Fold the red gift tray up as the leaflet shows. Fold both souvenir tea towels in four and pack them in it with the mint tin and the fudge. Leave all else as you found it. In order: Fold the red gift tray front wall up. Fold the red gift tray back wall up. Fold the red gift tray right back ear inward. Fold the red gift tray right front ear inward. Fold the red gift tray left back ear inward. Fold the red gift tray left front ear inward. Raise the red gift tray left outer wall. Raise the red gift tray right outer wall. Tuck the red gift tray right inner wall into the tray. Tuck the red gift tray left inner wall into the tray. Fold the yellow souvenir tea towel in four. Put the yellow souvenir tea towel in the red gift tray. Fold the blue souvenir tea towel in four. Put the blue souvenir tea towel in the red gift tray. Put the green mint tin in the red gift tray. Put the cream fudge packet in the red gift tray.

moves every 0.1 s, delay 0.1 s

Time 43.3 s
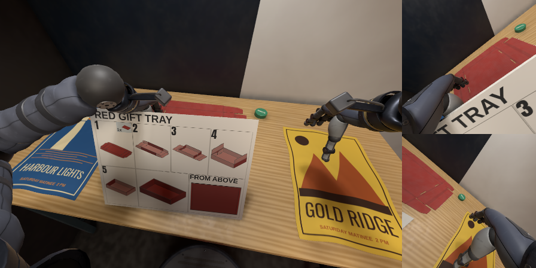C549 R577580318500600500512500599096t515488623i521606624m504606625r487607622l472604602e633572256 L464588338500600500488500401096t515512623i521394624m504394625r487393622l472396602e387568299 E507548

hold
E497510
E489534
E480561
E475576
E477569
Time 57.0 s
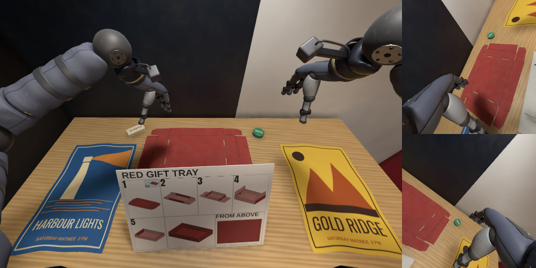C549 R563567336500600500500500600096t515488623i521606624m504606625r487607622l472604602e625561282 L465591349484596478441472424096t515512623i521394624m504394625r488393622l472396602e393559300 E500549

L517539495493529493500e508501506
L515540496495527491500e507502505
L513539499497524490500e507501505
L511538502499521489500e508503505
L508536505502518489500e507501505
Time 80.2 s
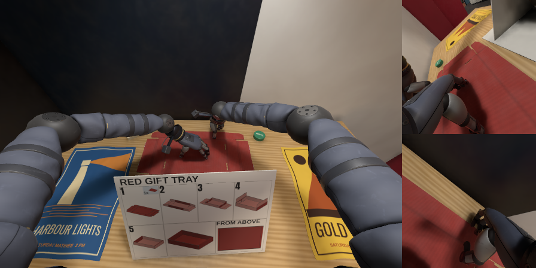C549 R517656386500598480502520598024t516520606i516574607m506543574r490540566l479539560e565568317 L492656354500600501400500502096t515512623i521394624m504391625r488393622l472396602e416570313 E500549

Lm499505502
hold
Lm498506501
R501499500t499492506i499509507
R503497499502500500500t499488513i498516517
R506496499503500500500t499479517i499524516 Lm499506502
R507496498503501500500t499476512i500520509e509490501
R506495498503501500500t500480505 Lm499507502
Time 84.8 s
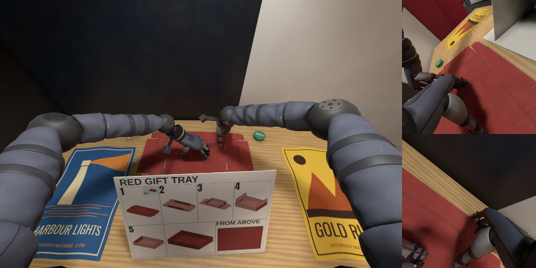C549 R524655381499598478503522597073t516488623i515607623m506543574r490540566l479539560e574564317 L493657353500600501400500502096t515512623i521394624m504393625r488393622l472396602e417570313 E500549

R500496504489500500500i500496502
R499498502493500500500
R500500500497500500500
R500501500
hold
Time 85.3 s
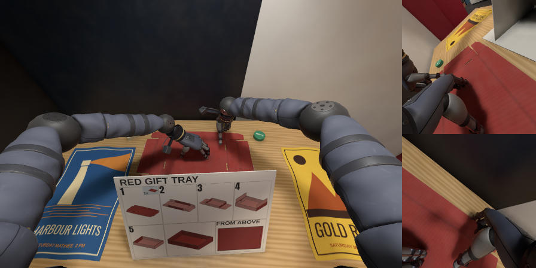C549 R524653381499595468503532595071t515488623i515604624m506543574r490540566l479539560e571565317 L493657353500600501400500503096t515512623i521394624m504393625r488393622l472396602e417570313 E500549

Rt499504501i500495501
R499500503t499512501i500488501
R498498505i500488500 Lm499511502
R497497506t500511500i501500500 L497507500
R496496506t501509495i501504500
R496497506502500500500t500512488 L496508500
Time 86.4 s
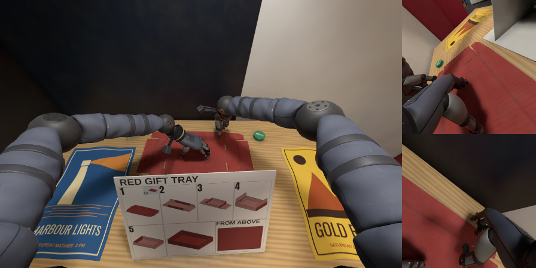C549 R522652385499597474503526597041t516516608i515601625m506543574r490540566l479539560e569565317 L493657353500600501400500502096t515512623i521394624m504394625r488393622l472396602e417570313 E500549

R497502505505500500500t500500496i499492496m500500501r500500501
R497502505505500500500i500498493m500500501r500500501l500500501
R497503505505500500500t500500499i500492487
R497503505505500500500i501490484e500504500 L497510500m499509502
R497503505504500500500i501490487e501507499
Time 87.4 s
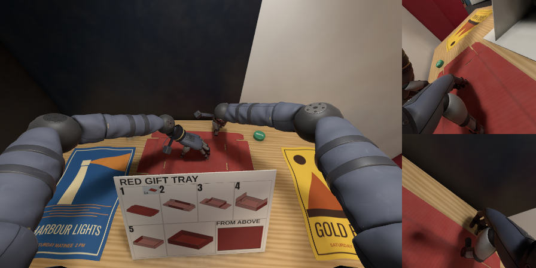C549 R519654390500600493503507600014t517528605i517570609m506543573r490540565l479539558e568566318 L493657354501600501400501502096t515512623i521394624m504395625r487393622l472396602e417570313 E500549

Rt500494501e500502500
R500502502i499507502 Lm499506502
hold
Lm499505502
hold
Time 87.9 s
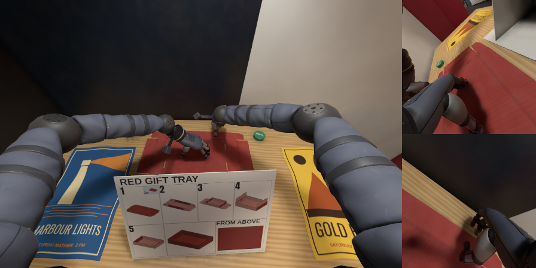C549 R519654391500600497503503600024t517520606i517574607m506543574r490540566l479539560e568567318 L493657354501600501400501502096t515512623i521394624m504395625r488393622l472396602e417571313 E500549

hold
R500502502 Lm499504502
R501502503
hold
R500502501 Lm499503502
R500502501
hold
R500503502 Lm499503502
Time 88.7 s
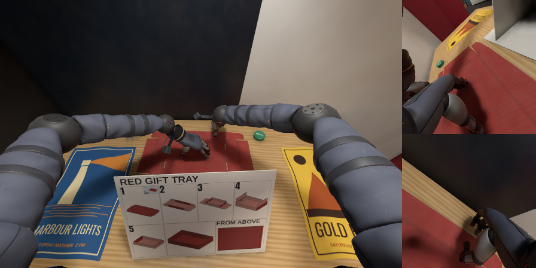C549 R519654391500600497503503600024t517520606i517574607m506543574r490540566l479539560e568567318 L493657354501600501400501502096t515512623i521394624m504395625r488393622l472396602e417571313 E500549

R500507501
R500510501 Lm499503502
R501511501
R500511501 Lm499503502
R500511501 L498511499
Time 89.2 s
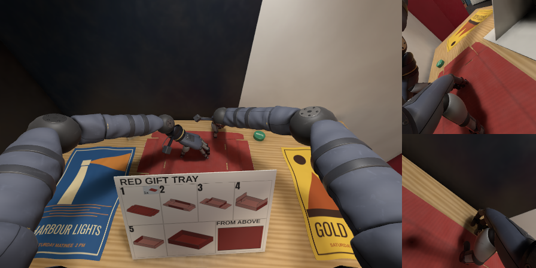C549 R519657391500600497503503600024t517520606i517574607m506543574r490540566l479539560e567569317 L493657354501600501400501502096t515512623i521394624m504394626r488393622l472396602e417571313 E500549

R500509501 Lm499502502
R501507501 Lm499502501
R500505500
R500505500e502507498
R500505500e502508498
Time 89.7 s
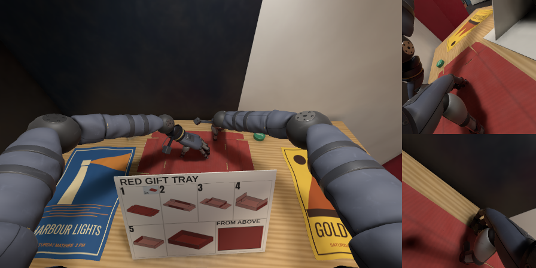C549 R519661391500600497503503600024t517520606i517574607m506543574r490540566l479539560e566572317 L493657354501600501400501502096t515512623i521394624m504393625r487393622l472396602e417571313 E500549

R501504501
Rt500499501
hold
Rt500499501
Rt500498501 Lm500504502
R501503500498500500500
R501503499497500500500
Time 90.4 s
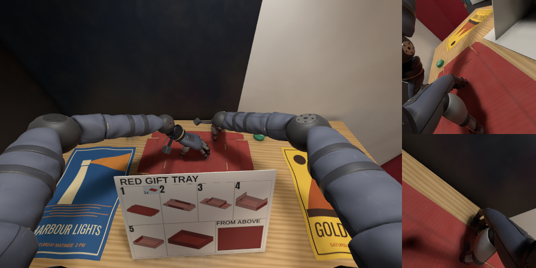C549 R519661391499600497503503600024t516521606i517574607m506543574r490540566l479539560e567574316 L493657354501600501400501502096t515512623i521394624m504393625r488393622l472396602e417571313 E500549

R501503498496500500500t500498501
R501502498496500500500
R501502498496500500500t500500501
Rt500501500i499499501
hold
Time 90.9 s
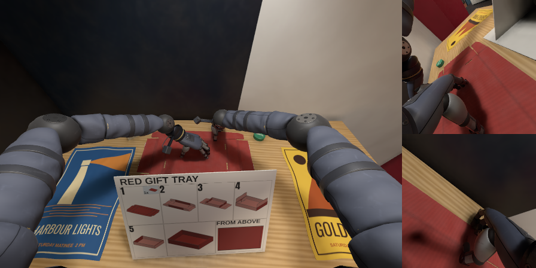C549 R519661389499600490503510600026t516519607i517574607m506543574r490540566l479539560e566574316 L493657354501600501400501502096t515512623i521394624m504393625r488393622l472396602e417571313 E500549

Rt500501499 Lm499504503
Ri500499501
hold
R501503499
R501503498
R501504498i500499501
R501504497 Lm499504501
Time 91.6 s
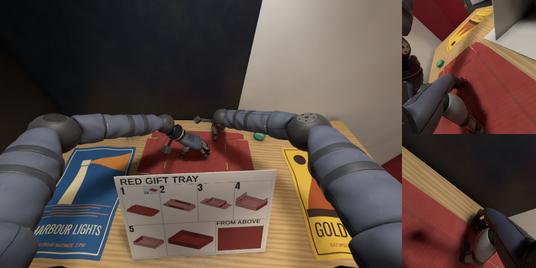C549 R519661389499600490502510600025t516520606i516575608m506543574r490540566l479539560e567573316 L493656354501600501400501502096t515512623i521394624m504393626r488393622l472396602e417571313 E500549

Ri500497500
hold
hold
R501504497i500495499
R501504496
R501505496i500494499
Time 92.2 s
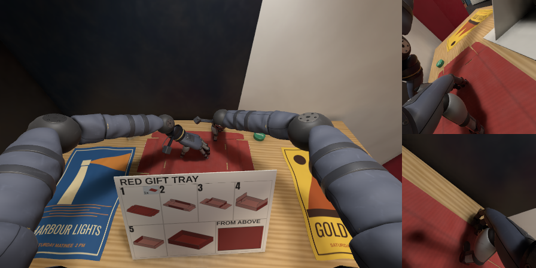C549 R519661388499600491502509600026t516520606i516577608m506543574r490540566l479539560e568573316 L493657354501600501400501502096t515512623i521394624m504393625r487393622l472396602e417571312 E500549

R501505496i501492499
Ri501491499
hold
Ri501490498
Ri501489498
hold
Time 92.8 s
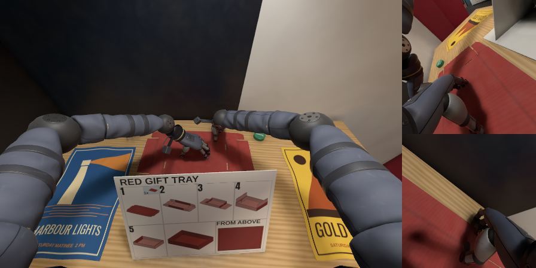C549 R519661388499600491502509600026t516520606i516577608m506543574r490540566l479539560e568573316 L493657354501600501400501502096t515512623i521394624m505393625r487393622l472396602e417571312 E500549

Ri501489497
R500504496i501489497 Lm498505503
Ri502488497
hold
R499502497
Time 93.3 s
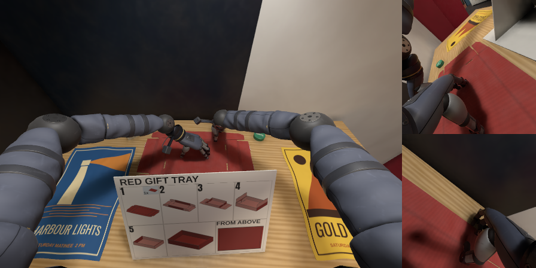C549 R519661388500600491503509600025t516520606i516576608m506543574r490540566l479539560e568573316 L493656354501600501400501503096t515512623i521394624m505394626r487393622l472396602e417571312 E500549

Ri501488496
R499501497499500500500 Lm496504502
Ri502488496
hold
Lm495504502
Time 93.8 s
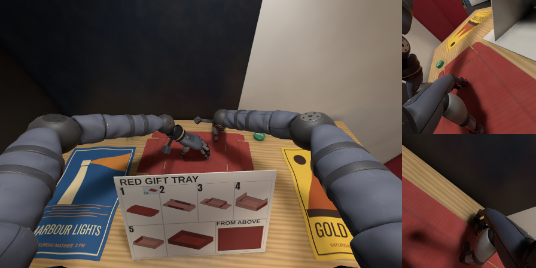C549 R519660388500600490503510599024t516520606i516575608m506543574r490540566l479539560e568572316 L493656353501600501400501503096t515512623i521394624m506394626r488393622l472396602e416571312 E500549

Ri502488495
Lm494504501
R498502497
R498501497
R498500497
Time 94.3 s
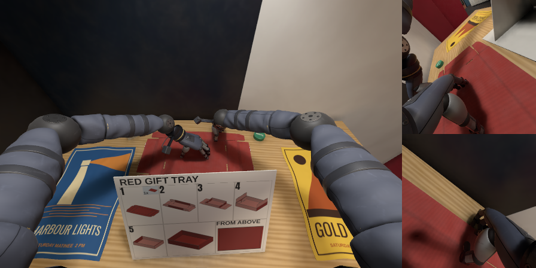C549 R519660387500599490503510599024t516520606i516573608m506543574r490540566l479539560e568572316 L493657353501600501400501503096t515512623i521394624m504394625r488393622l472396602e416571312 E500549

Ri501490496 Lm495504502
hold
hold
R498500498
Ri501491496
R498500498
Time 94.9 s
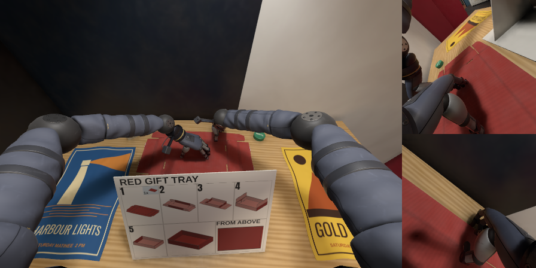C549 R519660387500599490503510599024t516520606i516573608m506543574r490540566l479539560e569572316 L493657353501600501400501503096t515512623i521394624m504394625r488393622l472396602e416571312 E500549

R498499498
hold
Ri501492496 Lm496504503
Ri499502501
Ri498507503
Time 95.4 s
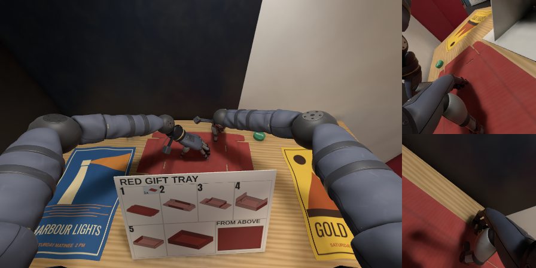C549 R519659387500599490503510599020t516520606i518565604m506543574r490540566l479539560e569572317 L493657354501600501400501503096t515512623i521394624m502393625r488393622l472396602e417571313 E500549

Ri498508503 Lm498505502
R500502502i499505502
R500502502 Lm499505502
hold
hold
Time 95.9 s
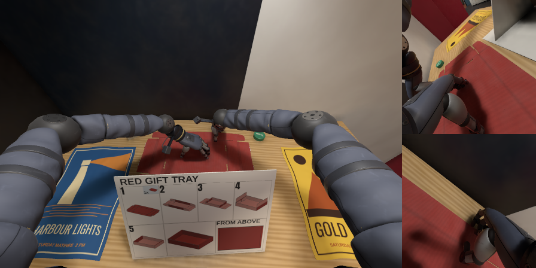C549 R519659387500599490503510599024t516520606i516574608m506543574r490540566l479539560e569572317 L493656354501600501400501503096t515512623i521394624m503393626r487393622l472396602e417571313 E500549

hold
R498501504497501500500 Lm499505501
R496500506493501500500
R495499507492501500500 L498512500m500506501
R496498507492501500500
R496498506492500500500
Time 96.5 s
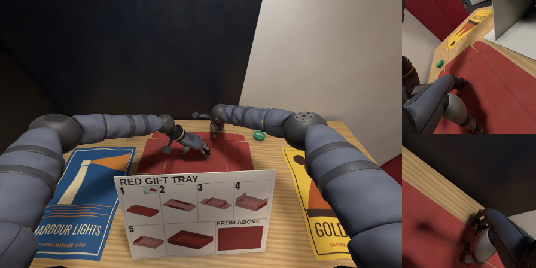C549 R517658388499598481504519598024t516520606i516574608m506543574r490540566l479539560e564573317 L493657354501600501400501502096t515512623i521394624m503393625r487393622l472396602e417571313 E500549

R496499506493500500500
R497502504495500500500 L498512500m500506503
R499505501
R500506501
R501506502
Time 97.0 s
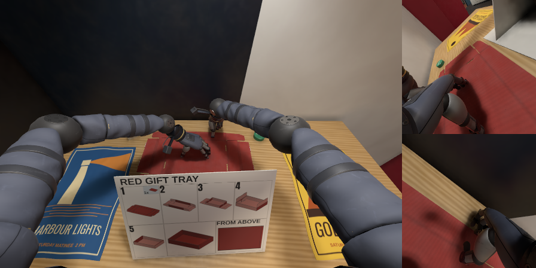C549 R516658389499596472504528596024t516520606i516574608m506543574r490540566l479539560e556576316 L494657354501600501400501502096t515512623i521394624m504393625r488393622l472396602e417571313 E500549

R500506502 L498513500
R500505501
R500504501 Lm498505503
L497513499
Ri500501500
hold
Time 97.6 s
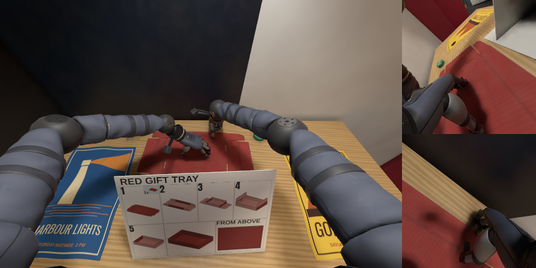C549 R516660390499596473504527596024t516520606i517573607m506543574r490540566l479539560e555577316 L494657355502600501400502502096t515512623i521394624m504394625r488393622l472396602e417571313 E500549

R500503500
R500503497
R500503494i500501501 L497513500
R501503493 L497513502
R501503493 L498513503m498506502
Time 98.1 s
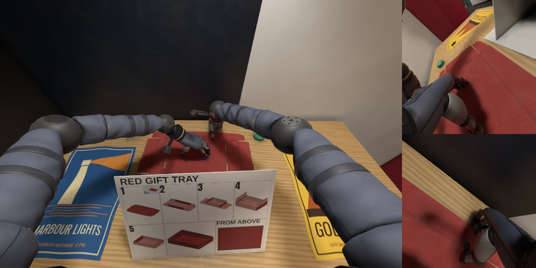C549 R515660387499596473504527596026t516520606i516577608m506543574r490540566l479539560e558576316 L494657355502600501400502502096t515512623i521394624m505393626r487393622l472396602e417572313 E500549

R501501494i500497501e508493501
R501499495i500494500
R501496496499501500500i500491499 L497513501m496506502
R501493497i500489498
R501490495i501486497 Lm495506502
